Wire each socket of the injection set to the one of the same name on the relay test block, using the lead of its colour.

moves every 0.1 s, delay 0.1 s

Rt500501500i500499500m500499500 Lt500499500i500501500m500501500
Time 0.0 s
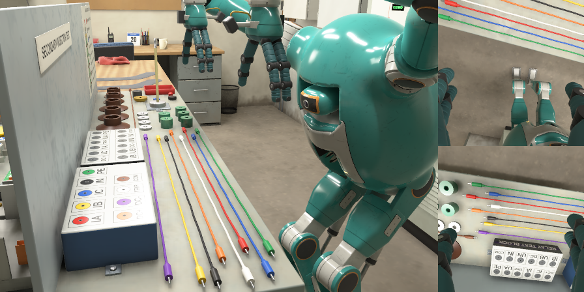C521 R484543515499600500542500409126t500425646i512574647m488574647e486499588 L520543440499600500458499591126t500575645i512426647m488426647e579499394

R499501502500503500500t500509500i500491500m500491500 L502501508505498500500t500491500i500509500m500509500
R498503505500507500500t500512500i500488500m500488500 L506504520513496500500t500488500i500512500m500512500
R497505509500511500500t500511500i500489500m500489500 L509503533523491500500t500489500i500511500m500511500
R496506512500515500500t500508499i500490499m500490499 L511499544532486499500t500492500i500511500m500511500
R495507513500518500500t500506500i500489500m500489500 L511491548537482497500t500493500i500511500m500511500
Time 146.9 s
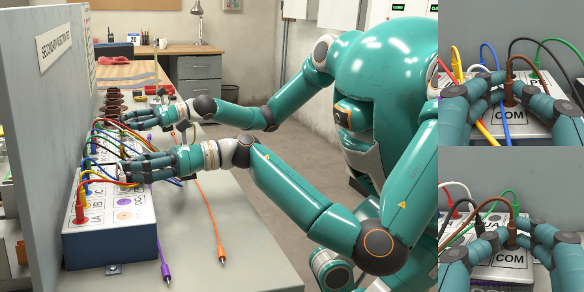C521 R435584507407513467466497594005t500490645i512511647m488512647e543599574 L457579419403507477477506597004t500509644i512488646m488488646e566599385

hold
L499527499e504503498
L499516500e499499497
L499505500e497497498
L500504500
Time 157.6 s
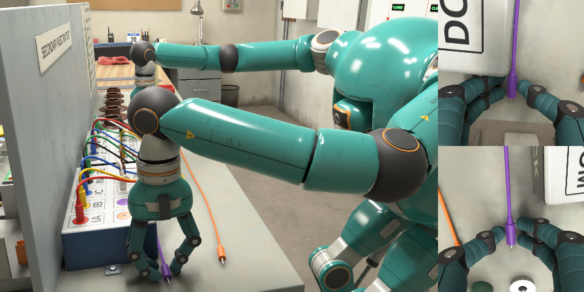C521 R449597526502600501401502485012t500485646i512514646m488514646e508548569 L481598371501600500596499528013t500516646i512486647m488486647e553553361

Rt500501499i500501500m500499500 Lt500499500i500502500m500501500
Rt500504498i500498499m500497499 Lt500496498i500502499m500503499
Rt500505497i500497498 Lt500494497i500503498m500504498
R500502500i500497499 L500502500t500493497i500504498
R500499500t500505498 L500500500
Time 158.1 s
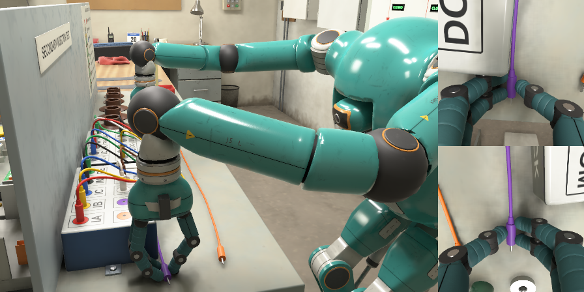C521 R449597526502600501401502485007t500488645i512512646m488512646e508548569 L481598371501600501596498528007t500513646i512488647m488489647e553553361

R500497500 L500497500t500494498m500504499
R500494500 L500494500
R500492499 L500492501
L500494501
R500498500
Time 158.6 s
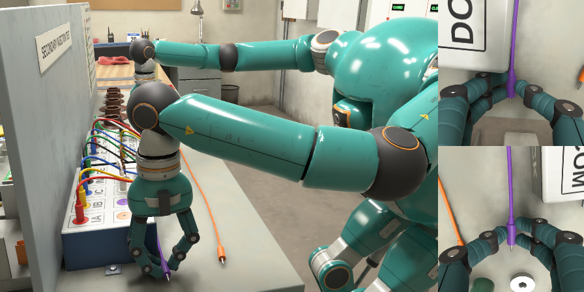C521 R449595526502600501401502485007t500488645i512513646m488512647e507547569 L481596371501600500596498528007t500512646i512488646m488489647e553552361

hold
hold
hold
R503496500500500504500 L505498503498501503500
R507491499500498508500 L510494506496502507500
R510486496500497512500 L516488509494503511500
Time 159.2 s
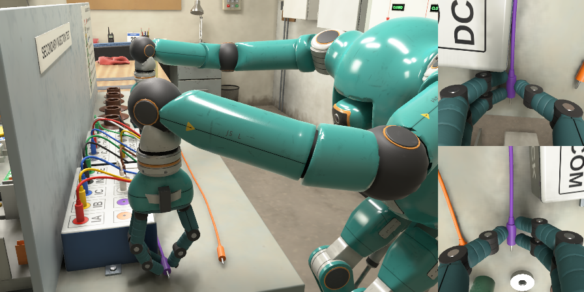C521 R449594526500600501401500485007t500488645i512513646m488512647e508547570 L481595372500600499596500528007t500512646i512488646m488489647e554552360

R511483492499496515500e512490522 L517483513494503513500
R509482487499495517500 L512480516493503515500m500505498
R507483485500495517500t500504499i500496499m500496498 L505477517493503516500
R504485483500495517500 L500477516493504515500e508491493
R500487481500496516500 L495477516493504514500
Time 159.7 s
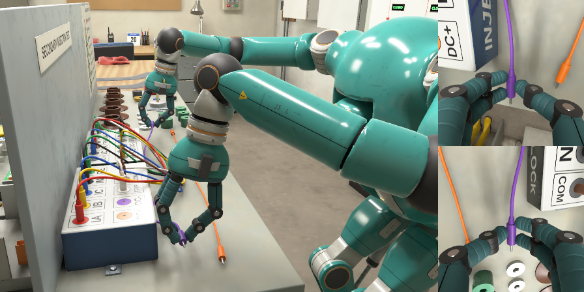C521 R453585521472596500407473477007t500488645i512513646m488512647e513543580 L487586378474596487594528521007t500512646i512488646m488489647e565551352

R492492481500497512500 L487482515495502510500
R484499481500498507500 L479488513497501506500
R483506486500499503500t500504499i500497499m500498500 L478498508
R488509492t500503499 L484507503
R493509497 L490511500
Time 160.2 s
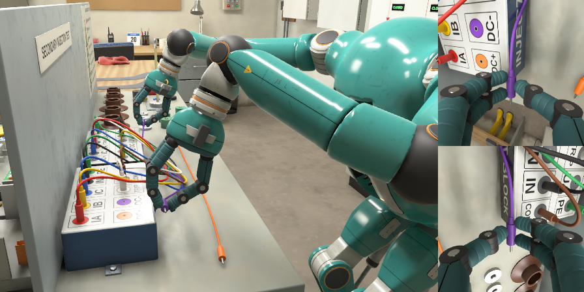C521 R448582512455589498415456473007t500488646i512512646m488512646e511545576 L479578385459589481589544514007t500512646i512488646m488489647e561549354

R495510499i500498499m500497499 L494510500500500501500
R497511498 L495511503
R498512496 L495512508
R499511497i500497499m500496498 L496512507
Rt500504499m500495498
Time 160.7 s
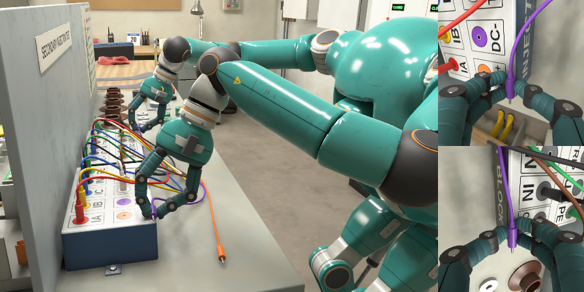C521 R445586510454589498415455473007t500488646i512512646m488513647e510547574 L475582387457588481588545515007t500512645i512487647m488488647e559552356

hold
Lt500496499i500505499
Rt500506497i500495499m500493497 Lt500493498i500508498m500510497
Rt500517492i500487496m500485494 Lt500483492i500516494m500517492
Rt500527484i500479491m500476488 Lt500473484i500524489m500526487
R500504499t500531480i500475489m500474487 L500504501t500469480i500528486m500529484
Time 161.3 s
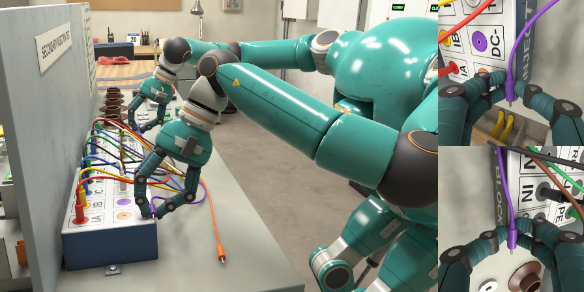C521 R445586510453588498415454473006t500489645i512512645m488512646e510547574 L475582387457588481588546515007t500511645i512487646m488488647e558552357

R501499500t500530480 L501500500
R503490501499501499500i500475488 L502493500t500469480m500527486
R506481502495502501500 L505485500501500500500
R508476501488506503500 L506481501508495507500t500473484i500522490m500523489
R508478499481510504500 L506483501515490514500t500477488i500519492m500520491
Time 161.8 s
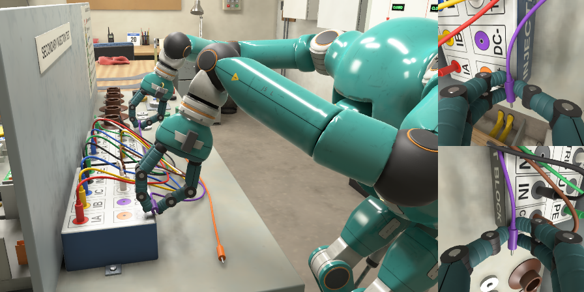C521 R446582510453588495415454476004t500491644i512511645m488512646e511546576 L476579387458589482588545515004t500510645i512488646m488489646e558551356

R507481494477512505500e515498522 L506485502519488517500
R507484490477512506500 L505485503521487518500m500520491
R507487486476512506500 L503485505521486519500
R506489483476511506500 L502486507521487519500e525515491
R505492481477511506500 L500487509521487518500
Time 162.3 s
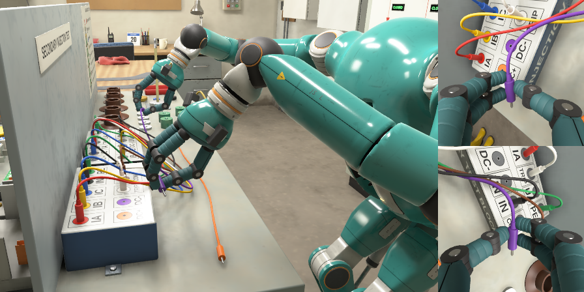C521 R450572506441576473419443514004t500491644i512511645m488512646e518546586 L478570389434575498564558551005t500510645i512488646m488489647e571556349

R505493481477512506500 L499488510521487518500
R505494480477512505500 L498490511521487518500
R505494480477511505500 L496490511520487519500
R505494480477511506500 L492491510520487519500
R505494480477512506500 L489492508521487519500
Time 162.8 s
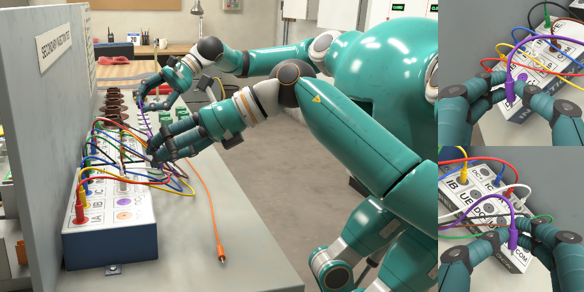C521 R452568495427554459433450554004t500491644i512511645m488512646e521557586 L477562394412548503529547583005t500510645i512488646m488489647e579570350

R503494480478512506500 L487495506520487518500
R500495481479511505500e501537477 L487498503518488516500t500475486i500521491m500521490e497540531
R497496485482509505500 L488500501515490514500e498532528
R496497489486507504500 L490500500512492511500t500476487i500520491
R494498491488506503500 L491501500510493509500t500477487i500519491m500520491
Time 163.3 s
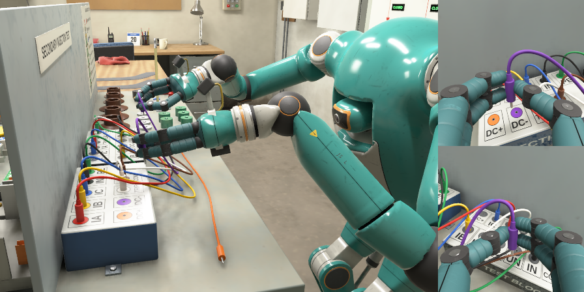C521 R453564485414529458451471582004t500491644i512511645m488512646e521576576 L470559397402519494497519598005t500510645i512488647m488489647e578591364

R492499492489506503500 L492502500508494508500
R491500492488506504500 L491503499
R489501493487507504500 L491504499502499502500
R486503494489506503500e505517481 L491508499
R483507494492504502500e503512485 L491512499500500500500
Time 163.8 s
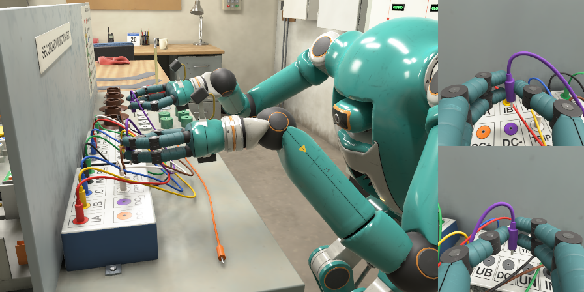C521 R448563481408514464462489592004t500491644i512511645m488512646e524589565 L465560396401510487488506599005t500511645i512488647m488489647e576598374

R485517494e506511489 L493518499
R489528495499501501500e509512494 L497524500
R494531498 L499526500
R498529499 L500523500
R500516500 L500513500
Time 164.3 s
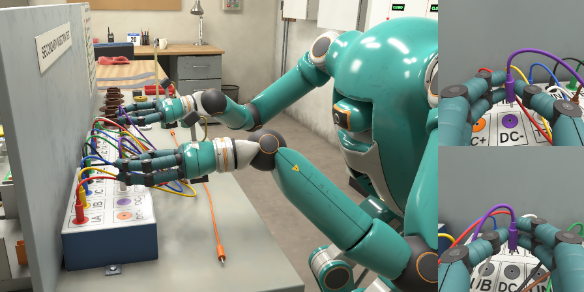C521 R441574478406509467466494594004t500491644i512511645m488512646e528596560 L463571396401510487488506599005t500511645i512488647m488489647e580602377

Le502500498
R500501500
hold
L500501500499500500500
R500502499501500500500 L499502499496500500500
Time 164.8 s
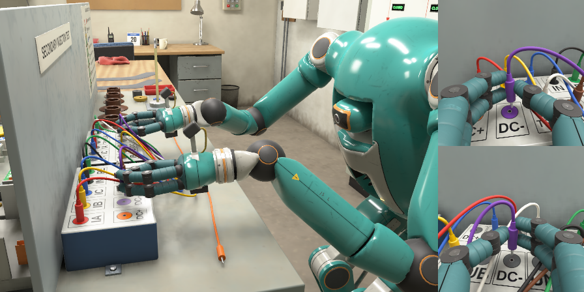C521 R441578478406509467466494594004t500491644i512511646m488512646e530598560 L462574396401510487488506599005t500511645i512488647m488489647e581603377

R500505499502499500500 L498505498494500500500
R500506499 L499505499495500500500
R500506500 L500505500
R500508500 L500507500
R500511500e504503500 L500510500
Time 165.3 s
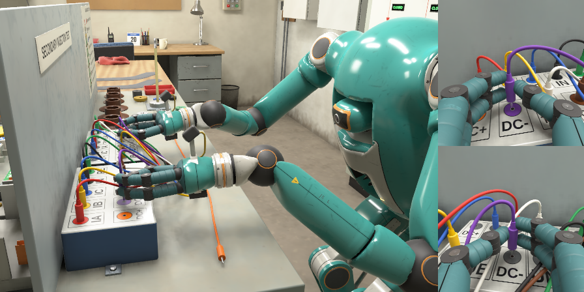C521 R441580478406509466465493594004t500491644i512511646m488512646e531598560 L462576395401509486488513598005t500511645i512488647m488489647e582604377

R500509500e503502501 L500508500
R500506500500500500500e502501501 Lt500475486i500521490m500521490
Lt500473483i500523488m500523488
Lt500470481i500525487m500526487
Lt500469480i500526486m500527486
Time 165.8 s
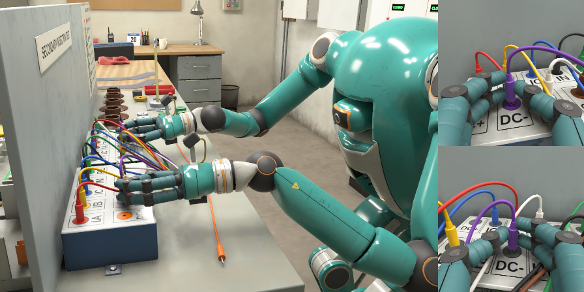C521 R441582478406508466465493594004t500491644i512511646m488512646e532599560 L462578396401508487488513598005t500510645i512488647m488489647e583605378

hold
hold
R500507500 L500506500
R500512500 L500511500
R500515500 L500515500
R500518500 L499517499
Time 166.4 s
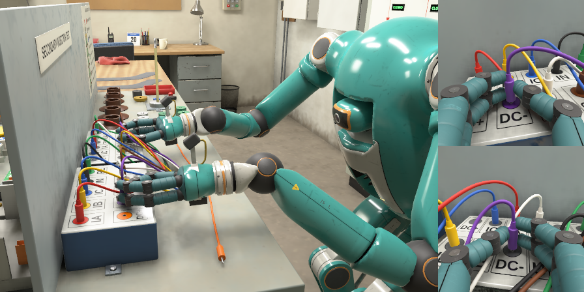C521 R441583478406508466465492594004t500491644i512511646m488512646e533600560 L462579396401507487488513598004t500510644i512488647m488489647e584605379

R500519500 L499516499
R500517500 L499517499
hold
L499516499
R499511500 L499510499
